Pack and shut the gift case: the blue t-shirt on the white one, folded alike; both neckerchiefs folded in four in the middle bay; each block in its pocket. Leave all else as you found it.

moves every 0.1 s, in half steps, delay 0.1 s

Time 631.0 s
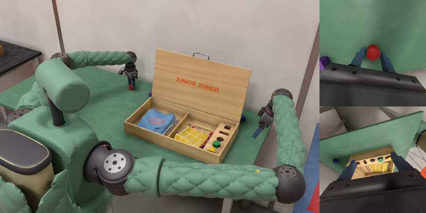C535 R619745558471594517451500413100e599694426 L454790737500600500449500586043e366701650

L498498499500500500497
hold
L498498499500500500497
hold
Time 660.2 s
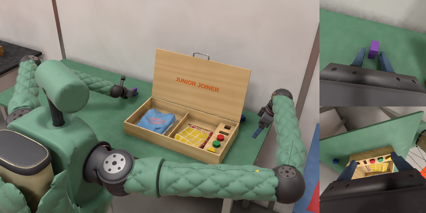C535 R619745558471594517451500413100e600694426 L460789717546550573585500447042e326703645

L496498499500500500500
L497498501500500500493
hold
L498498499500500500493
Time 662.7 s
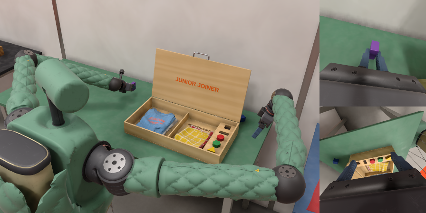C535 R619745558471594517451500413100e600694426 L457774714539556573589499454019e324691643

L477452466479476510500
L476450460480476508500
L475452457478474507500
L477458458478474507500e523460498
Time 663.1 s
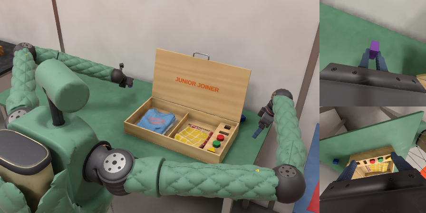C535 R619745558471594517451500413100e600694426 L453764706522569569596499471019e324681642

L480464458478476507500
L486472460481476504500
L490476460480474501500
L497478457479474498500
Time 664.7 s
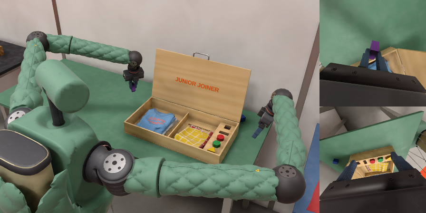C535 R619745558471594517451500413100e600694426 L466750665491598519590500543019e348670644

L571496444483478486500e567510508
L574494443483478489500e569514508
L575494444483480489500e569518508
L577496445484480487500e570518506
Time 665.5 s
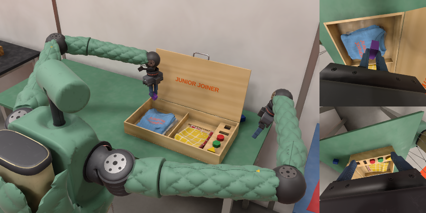C535 R619745558471594517451500413100e600694426 L495749644504600498574498567019e367672646

hold
hold
hold
L532498478493492496500
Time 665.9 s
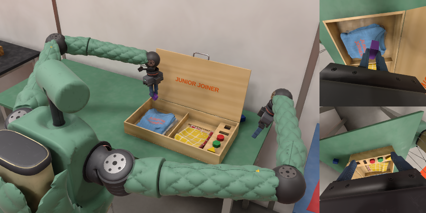C535 R619745558471594517451500413100e600694426 L495749644504600498574498567019e367672646

L563496455487484491500e564520501
L579496446488484490500e573516498
L580496448489486488500e572520497
L578500451491490489500e572528497
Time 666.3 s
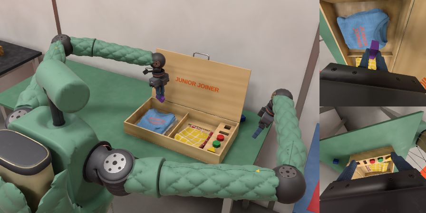C535 R619745558471594517451500413100e600694426 L509749636511599491567500574019e379675645

L579502454491492489500e575528495
L582502456493492488500e578526491
L583506459493492488500e582530489
L581506460492492490500e581530486
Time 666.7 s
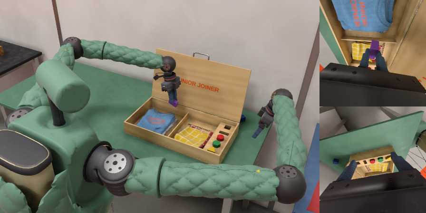C535 R619745558471594517451500413100e600694426 L529750625520597485562500579019e393678644

L584506460492492490500e583528483
L582508463495494489500e579532483
L583510461493494488500e580538481
L585510463493492488500e579540478
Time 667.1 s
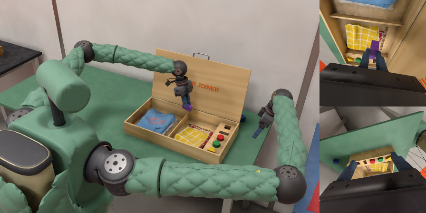C535 R619745558471594517451500413100e600693426 L546753618526595482558500581019e408683641

L584508464493490488500e579540475
L584510464492490487500e574544475
L585512463490490486500e574544472
L581516460493492488500e577542467
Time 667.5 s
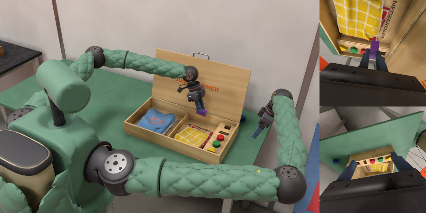C535 R619745558471594517451500413100e600693426 L565755611535591478553500585019e421689636

L579518461497496491500e580542462
L579522461496496492500e584542457
L573524462497496493500
L557532468499498494500
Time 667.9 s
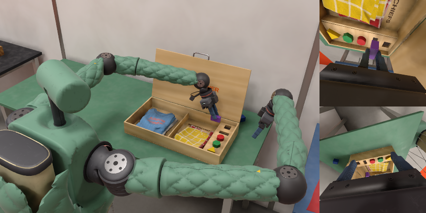C535 R619745558471594517451500413100e600693426 L583761602541588476549501587019e436695629

L542542477499498494500
L518538491
L505530496
L498518499
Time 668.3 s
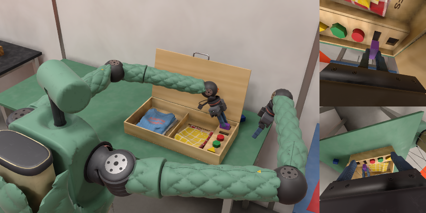C535 R619745558471594517451500413100e600693426 L591769599544587476548500588019e441702626

L497510498
L497510498e515518488
L498514499e518520491
L498516499e518528488
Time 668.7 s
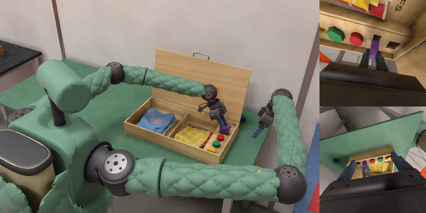C535 R619745558471594517451500413100e600694426 L591773598544586476548500588019e442703626

L497514498e518528488
L496510499e517524489
L496506499e514522490
Le515518488
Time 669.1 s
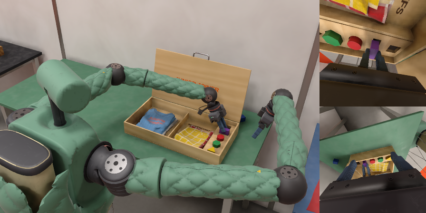C535 R619745558471594517451500413100e600693426 L591776598544586476548500588019e442705625

hold
hold
L499500502
hold
L499500504
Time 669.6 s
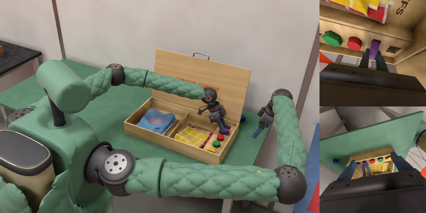C535 R619745558471594517451500413100e600693426 L591776599544587475548500588019e442705625

L499502504
hold
L497496501
hold
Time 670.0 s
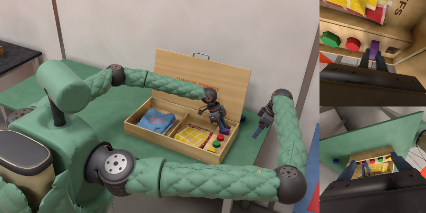C535 R619745558471594517451500413100e600693426 L591777599544587476548500588019e442706625

hold
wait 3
L497494501
hold
hold
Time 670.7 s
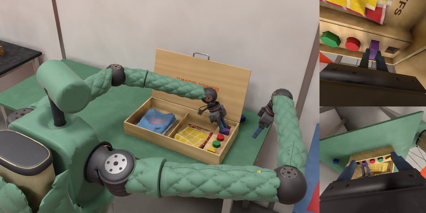C535 R619745558471594517451500413100e600693426 L591777600544587476548500588019e442706625

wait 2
L497498498
hold
L497500498
L498500499
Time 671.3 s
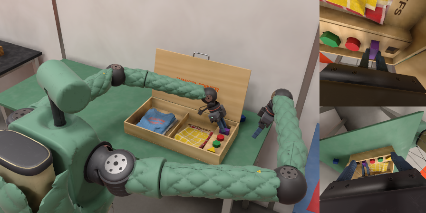C535 R619745558471594517451500413100e600693426 L591777599544586476548500588019e442706625

L498502499
hold
hold
L498502499
L498502499500500500500
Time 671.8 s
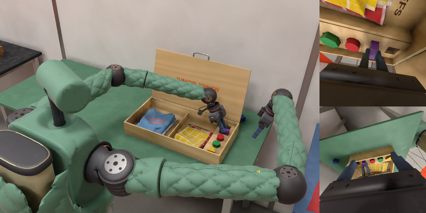C535 R619745558471594517451500413100e600693426 L591777600544586476548500588019e442706625

hold
hold
hold
L497498498
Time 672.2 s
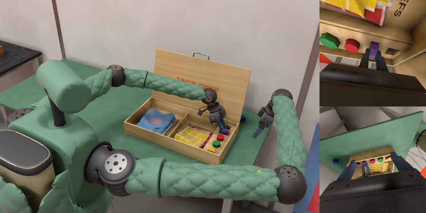C535 R619745558471594517451500413100e600693426 L591778600544587475549500587019e442707625

L497500498
L498502499
L498500499
L498500499
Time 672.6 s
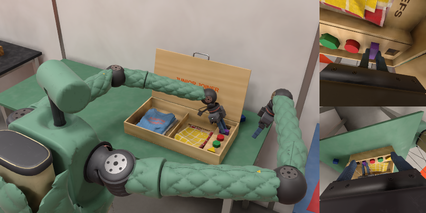C535 R619745558471594517451500413100e600693426 L591779600544587475549500587019e442707625

hold
hold
hold
L499496497500500500510
L499496497500500500507
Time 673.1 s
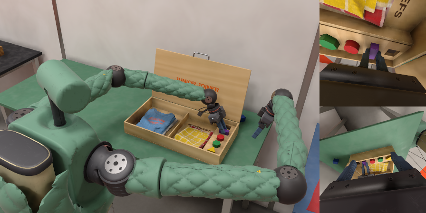C535 R619745558471594517451500413100e600693426 L591779600544587476549500587019e442707625

hold
hold
L496496499
hold
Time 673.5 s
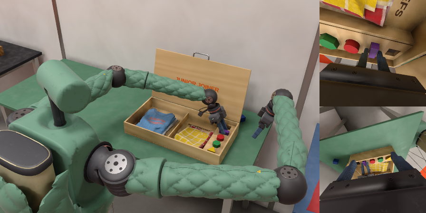C535 R619745558471594517451500413100e600693426 L591779599544587475549500587026e442707625

hold
hold
L494488501
L492480502e509500494
L489468505e505496496
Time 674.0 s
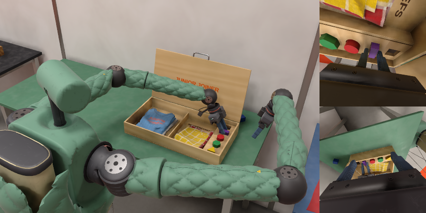C535 R619745558471594517451500413100e600694426 L591778600544587475548500587026e442706626

L488458504e502490497
L485452504
L485458504
L488464507
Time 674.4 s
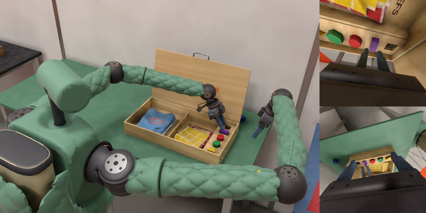C535 R619745558471594517451500413100e600693426 L589770601544587476548500587026e439701627

L493478503
L496488499
hold
hold
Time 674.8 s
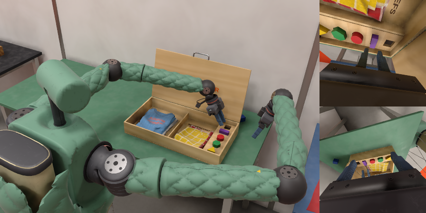C535 R619745558471594517451500413100e600693426 L588767601544587476548500587026e438700628

hold
R505498511500504500460 L491490499500500500514
R514502526502506501460 L484484499
R523508542502510501460 L474478500
R529512550503514502476 L466476501e487496508
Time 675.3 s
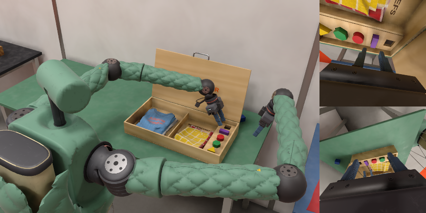C535 R622746562470594518448500415062e600693431 L586765601544587476548500587040e435698629

R535514559502516504500 L460472502e481492511
R538514561502516504500 L456470502e478488512
R537518563503518502500 L452470504e471492515
R539518564503518502500 L449470505e470496516
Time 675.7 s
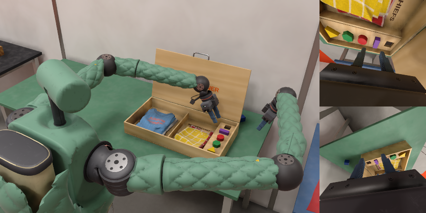C535 R631751577470592524437500422048e602693444 L576759602544587476548500588040e427693634

R537518563503518502500 L447472508e467498517
R537520563505520503500 L443472510e465496517
R536522562505520503500 L441476509e463496516
R535522564504518501500 L438476510e460496517
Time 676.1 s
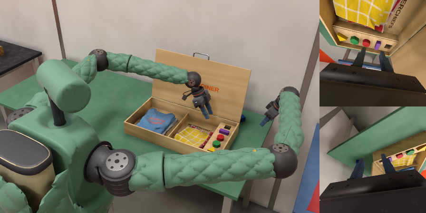C535 R640756591471591531427500432048e602694458 L565754604544587476548500588040e416688638

R530524568503516499500 L433478514502502501500e455498518
R522522568503516499500 L431478517e453496517
R516524570503516499500 L426480518501500503500
R511524570503514499500e486526601 L425480520
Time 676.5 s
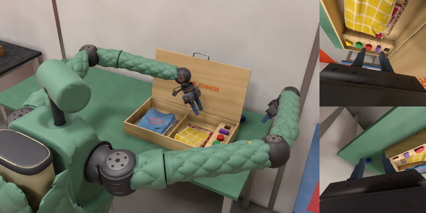C535 R646762606475590535419500441048e600697473 L550750607543587476549500587040e402684643

R506522571503514502500e481526600 L426482521
R502526573503516502500e476530597 L425482522501500503500
R495528573504518501500e477532593 L424484524
R485528569503518499500e476530587 L428486522501500503500
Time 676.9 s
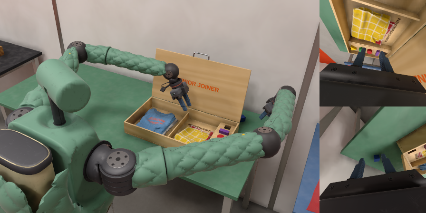C535 R646769622477589540413500451048e597701488 L535747612542588477548500587040e387682646

R474530562503516499500 L434488521
R462530557501512498500 L442490519501502503500
R457528553500510500500 L450492517e468506505
R451528552500508500500 L457492515502500501500
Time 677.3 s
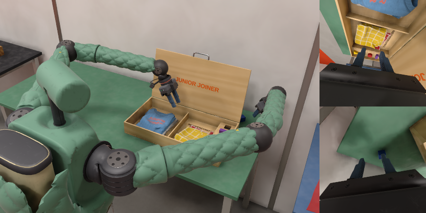C535 R640776635481589542409500460048e594704498 L522745617540588477549500587040e375681647

R452522543501506498500 L466494511
R455514535501506498500e481516547 L477496506e501516503
R463508523e483510544 L486496503501500503500e506510502
R473504516500504500500
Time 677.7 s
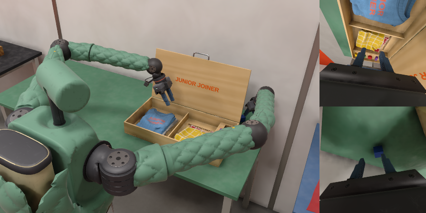C535 R631780643483588544407500463048e593704503 L517745619540589478549500587040e370681648

R484500506
hold
hold
hold
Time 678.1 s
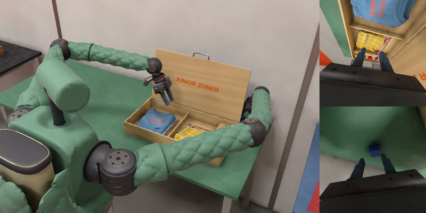C535 R629781644484588544407500465048e592704503 L517745619539589478549500587040e370681647

hold
hold
R496494499
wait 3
R494500501
R491506506
R487516508500502500500
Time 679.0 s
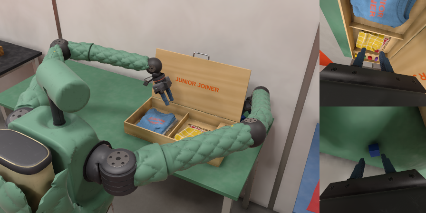C535 R628782645484588544407500465048e592704504 L517745619539589478549500587040e370681647

R486524510500504500500
R487528506
R489528502
R493520500
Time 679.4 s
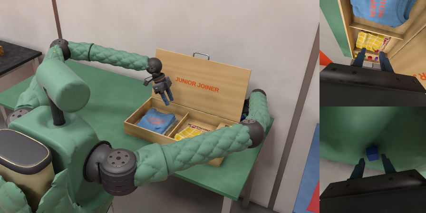C535 R626789647484588544406500466048e591708506 L517745619539589478549500587040e370681647

R494510498
hold
R497498498
hold
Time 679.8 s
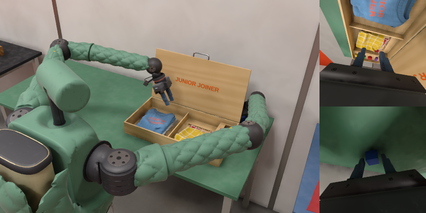C535 R626790647484588544406500466048e591709506 L517745619539589478549500587040e370681647

hold
R498496499500500500493
hold
R497496498501500498493
hold
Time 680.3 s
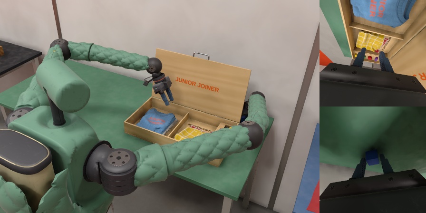C535 R626791647484588544406500466034e591709506 L517745619539589478549500587040e370681647

R497494498500500500493
hold
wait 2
R498496499500500500493
R498496499500500500504
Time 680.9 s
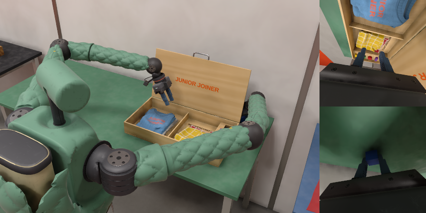C535 R626791647484588544406500466031e591709506 L517745619539589478549500587040e370681648

hold
R497494498
hold
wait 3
R500482500e487504530 Le513512502
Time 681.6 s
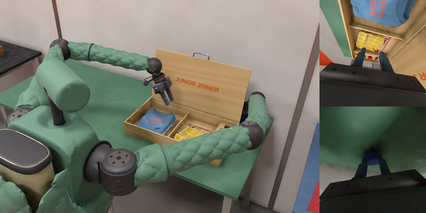C535 R626791646484588544406500466031e591709506 L517745619539589478549500587040e370681647

R504466501
R512448493
R521442483
R535446468500502500500
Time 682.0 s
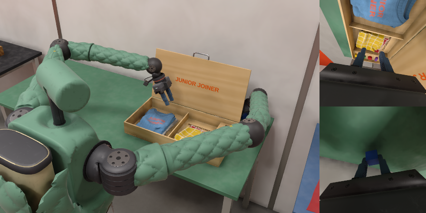C535 R629782645484588544406500466031e592705504 L517745619539589478549500587040e370680647

R544458459e498496499
R548466453500504500500
R549468448
R544466445498504499500
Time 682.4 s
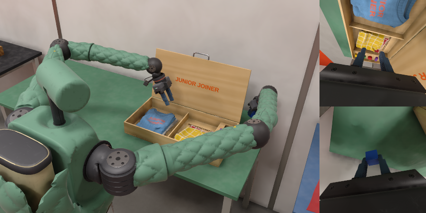C535 R641774634485588544405500469031e595702496 L517745619539589478549500587040e370680647

R535462444499506497500
R518458437501512498500e513484458 L496496499
R503460435500518500500e512478446
R490460431500518500500e513480444
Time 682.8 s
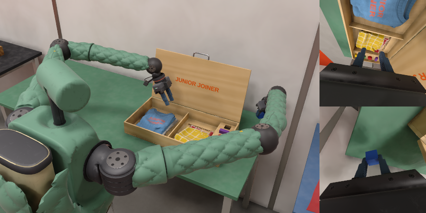C535 R645767623490588546403501477031e599696482 L517745619539589478549500587040e370680648

R483466431499518502500e508478438
R479468431499518502500
R476470431500516500500
R472472434500518500500
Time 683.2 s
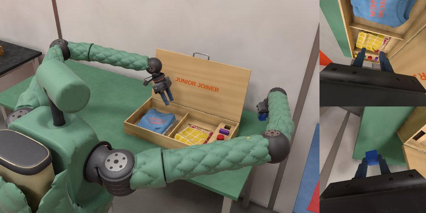C535 R641760606497588547400501492031e601690463 L517745619539589478549500587040e370681648

R466476435499520502500e501488443
R454480443499524502500e499482451
R442484454500526500500
R432486469498524499500
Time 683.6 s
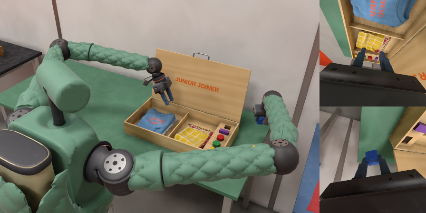C535 R632757596504588547400500508031e601686447 L517745619539589478549500587040e370681648

R427488480498524499500
R425490494500524500500
R424494502499526502500e498482518
R430498519499524502500e498480542
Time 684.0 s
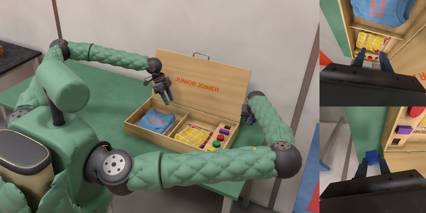C535 R617756593513588545403501526031e600683444 L517745619539589478549500587040e370681648

R438500536500522500500e498478561
R442510548500520500500e498482580
R447516554500518500500e496486586
R455524554500516500500e495492588
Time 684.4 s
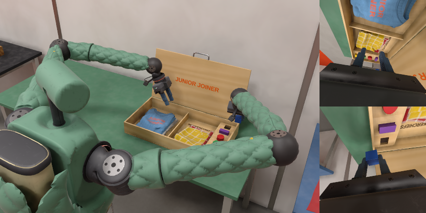C535 R605759603519589542409500540031e599678456 L517745619539589478549500587040e370681648

R460530550500516500500
R471534541500512500500
R481538528
R488534514
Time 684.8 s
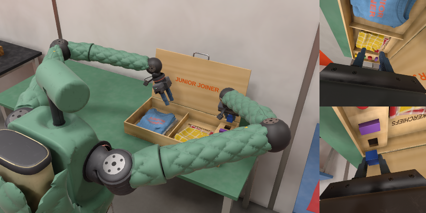C535 R599768612522589540412500548031e598679469 L517745619539589478549500587040e370681648

R494526506
R497516501
R497508501
R497508501
